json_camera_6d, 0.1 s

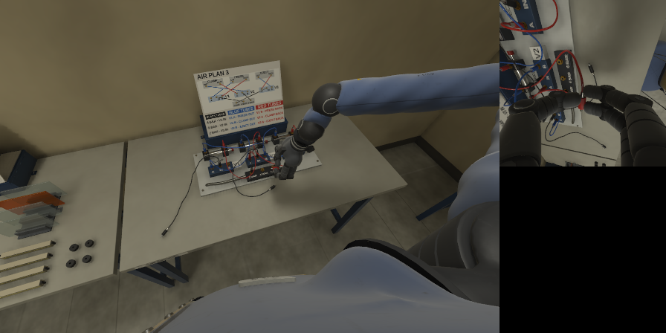R 116 7 842, -26 46 85, 17 89 -43, 3, tips 0 -14 160, 15 9 160, -15 13 162. Base. Head -16 53. Camera 830, 0 -59 -80
{"arm": {"position": [0.116, 0.007, 0.842], "rotation": [0.951, -0.027, 0.309, 0.165, 0.887, -0.431], "gripper": 0.003, "thumb": [0.000, -0.014, 0.160], "index": [0.015, 0.009, 0.160], "middle": [-0.015, 0.013, 0.162]}, "base": [0.000, 0.000, 0.000], "head": [-0.287, 0.929]}

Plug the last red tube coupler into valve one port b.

{"arm": {"position": [0.104, -0.006, 0.834], "rotation": [0.935, 0.280, 0.216, -0.159, 0.878, -0.451], "gripper": 0.000, "thumb": [0.000, 0.000, 0.150], "index": [0.015, -0.002, 0.154], "middle": [-0.015, -0.002, 0.154]}, "base": [0.000, 0.000, 0.000], "head": [-0.286, 0.929]}
